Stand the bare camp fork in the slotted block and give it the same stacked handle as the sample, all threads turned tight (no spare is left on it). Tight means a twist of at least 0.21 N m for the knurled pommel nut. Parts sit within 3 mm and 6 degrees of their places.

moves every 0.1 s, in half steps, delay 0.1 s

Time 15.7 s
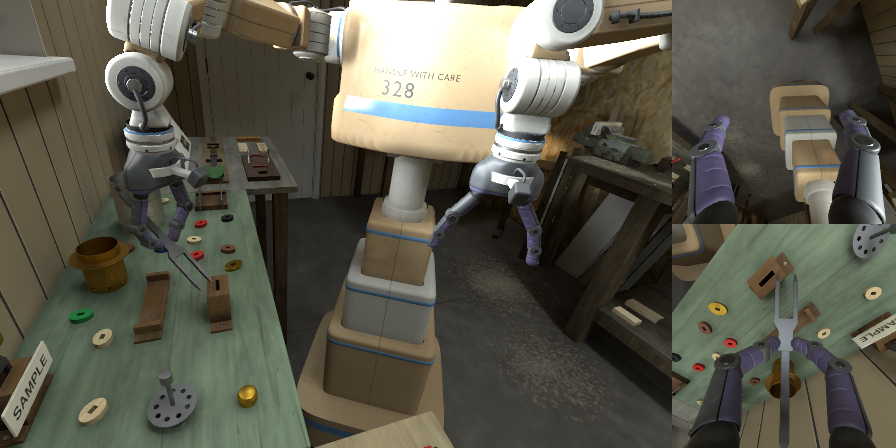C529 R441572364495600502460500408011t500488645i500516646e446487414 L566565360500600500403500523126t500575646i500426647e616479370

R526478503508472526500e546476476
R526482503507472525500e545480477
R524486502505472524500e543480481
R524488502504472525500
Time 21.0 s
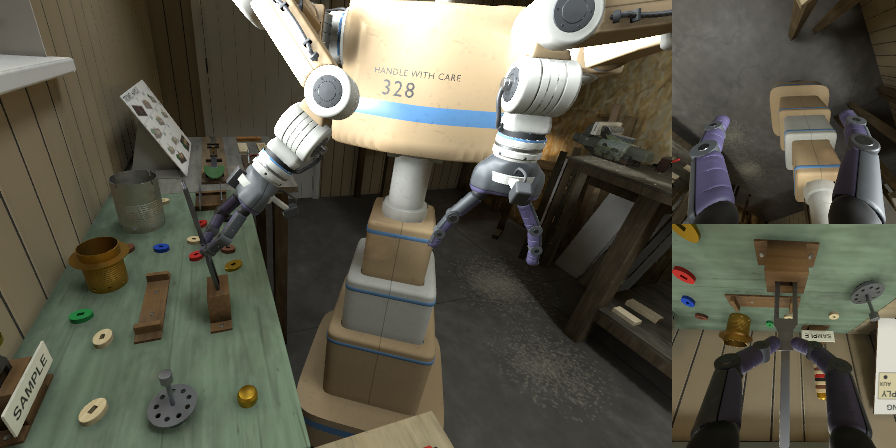C529 R457574364438575477533498406011t500488645i500515646e475481402 L566565360500600500403500523126t500575646i500426647e616479370

hold
hold
R508500507496500511500
R516506509493500521500
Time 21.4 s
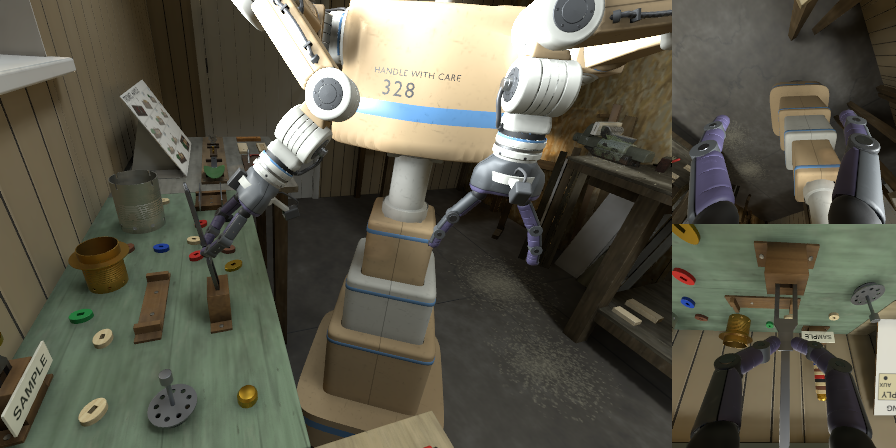C529 R457574364437574477533498406011t500488645i500515646e475482402 L566565360500600500403500523126t500575646i500426647e616479370

R518512508492500523500
R515518506494500515500
R507524504498500499500
R501526503503500486500t500523488i500462476
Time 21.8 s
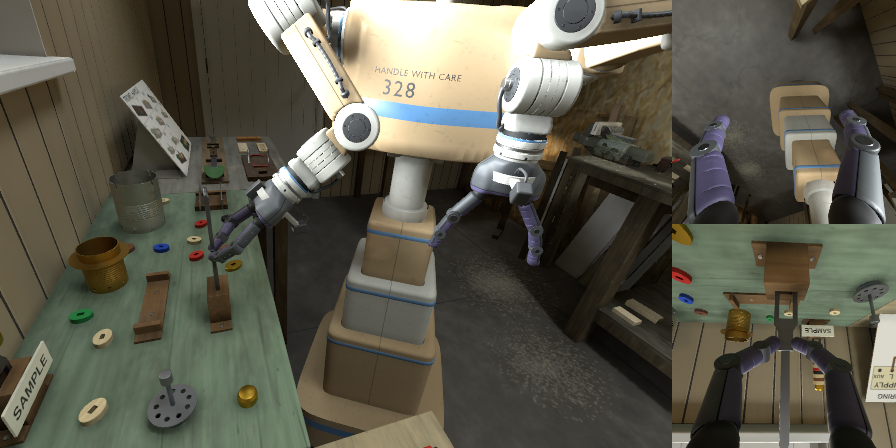C529 R460578365428565474533498406011t500488645i500515646e485490399 L566565360500600500403500523126t500575646i500426647e616479370

R498526503506498481500
R499522502506498481500
R499512502503500486500
R501500503501500494500
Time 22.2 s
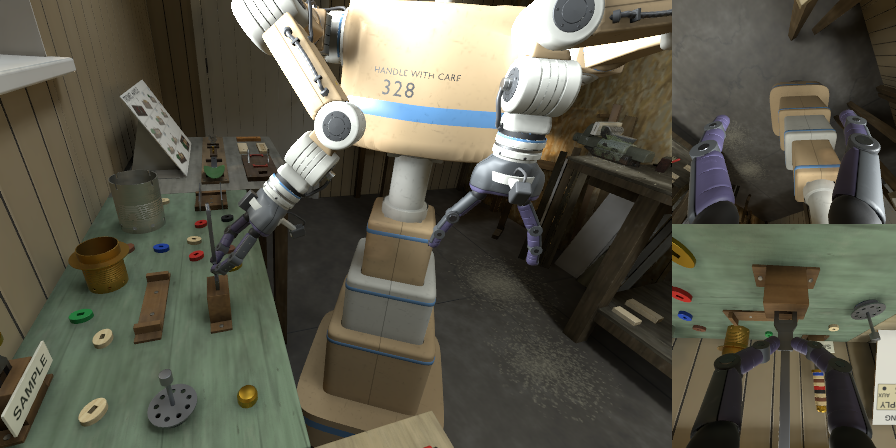C529 R459584365437574476533498406011t500488645i500515646e479490400 L566565360500600500403500523126t500575646i500426647e616479370

hold
hold
Rt500520490i500466480
R501498503t500513496i500478490
Rt500488506i500502503
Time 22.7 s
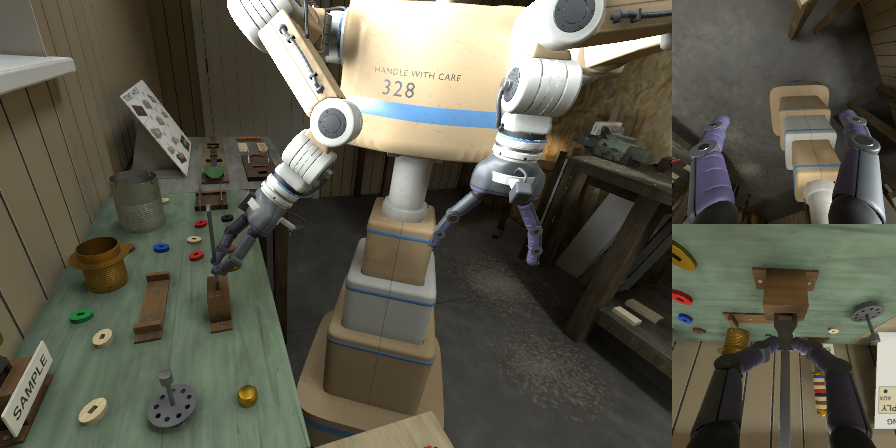C529 R460584365438575476533498406011t500487646i500515646e477490400 L566565360500600500403500523126t500575646i500426647e616479370

Rt500459506i500537506
Rt500448501i500555501
Rt500459497i500545499
Rt500476494i500530494
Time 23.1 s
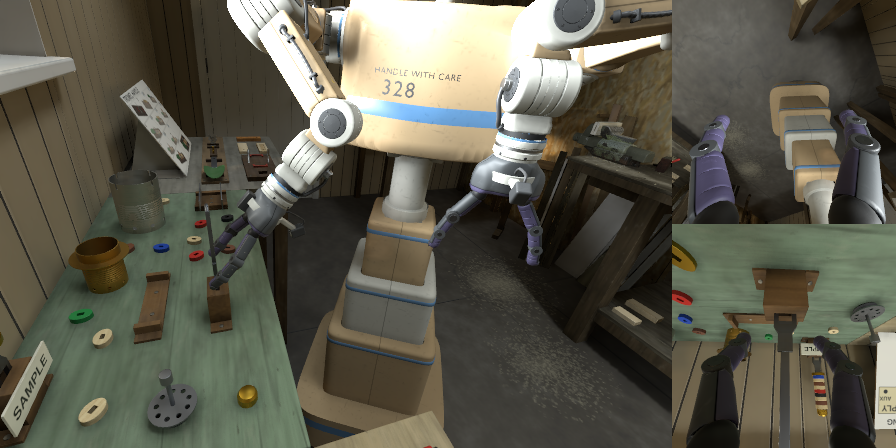C529 R460584365438575476533498406077t500451652i500544653e477490400 L566565360500600500403500523126t500575646i500426647e616479370

Rt500488496
Rt500493497
Rt500496499
Rt500497499
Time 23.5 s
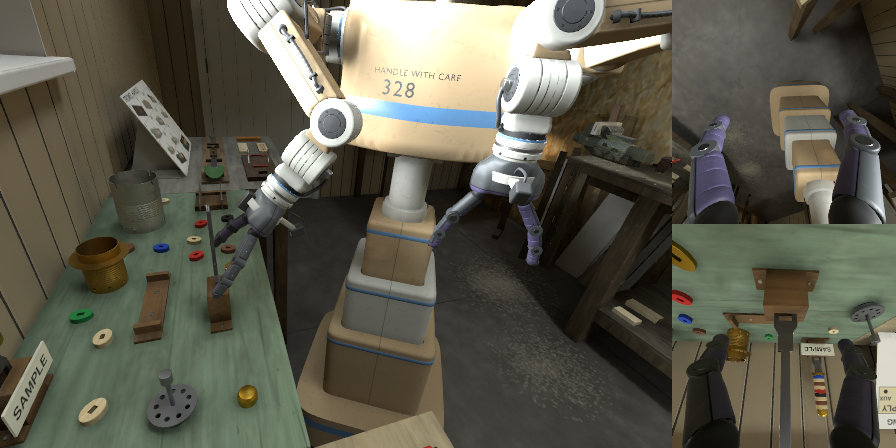C529 R460584365439575476533498406126t500426646i500574647e477490400 L566565360500600500403500523126t500575646i500426647e616479370

Rt500506501i500494500
R507492504501498498500t500513500i500488500
R512484507503496495500t500512500i500489500
R519476511502494492500t500509499i500490499
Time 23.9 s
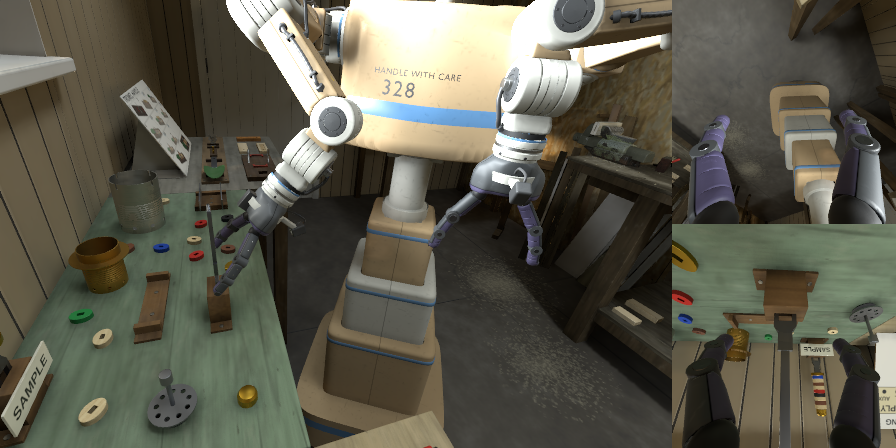C529 R460583366439576476534498406114t500434647i500565647e477489400 L566565360500600500403500523126t500575646i500426647e616479370

R525472517504490489500t500507500i500490500
R525474521506486485500t500506500i500489500
R519482523509486484500t500506500i500489500
R512492528509486484500t500506500i500489499e463476516
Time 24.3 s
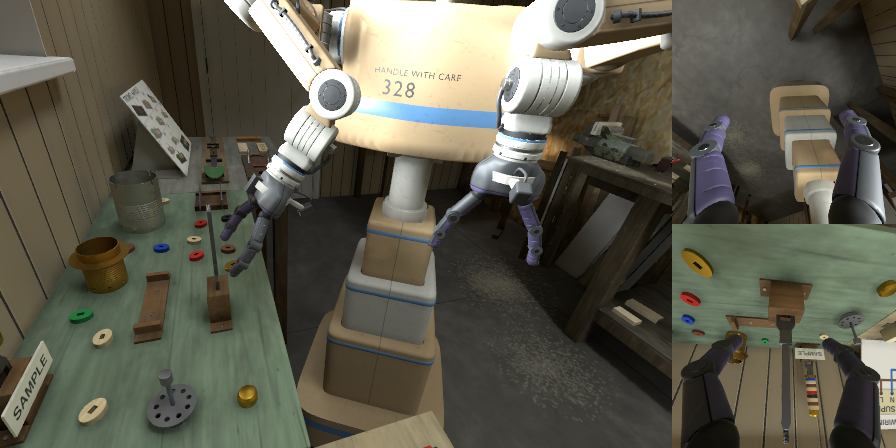C529 R465579369449582474542498409093t500443646i500552647e472483402 L566565360500600500403500523126t500575646i500426647e616479370

R504502530509486484500t500507500i500489494e457480519
R495510532509484484500t500508500i500488489e446494522
R490518533509486484500t500508498i500488485e435512525
R486524536512486484500t500508495i500496493e425526531
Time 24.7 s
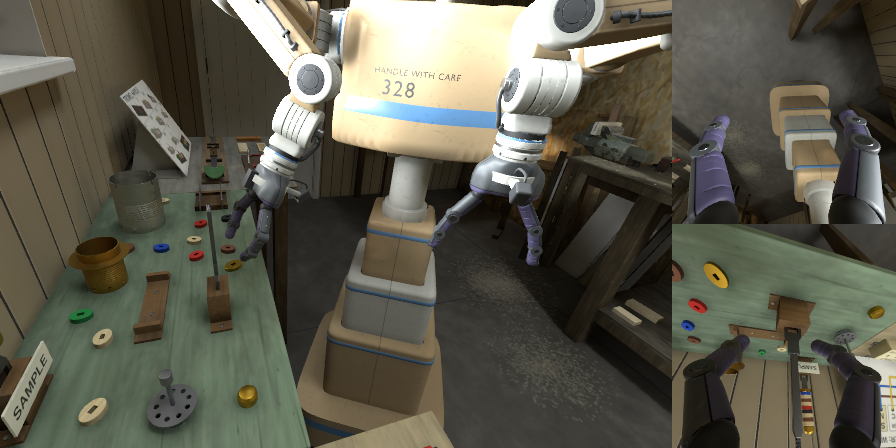C529 R466581375461589475551499414068t500452646i500537639e463479406 L566565360500600500403500523126t500575646i500426647e616479370

R484528537511486485500t500508492i500497494e425532535
R482528536511484485500t500509489e426536541
R484528537511484485500t500505493e428540546
R482528536511484485500t500502496e436540547
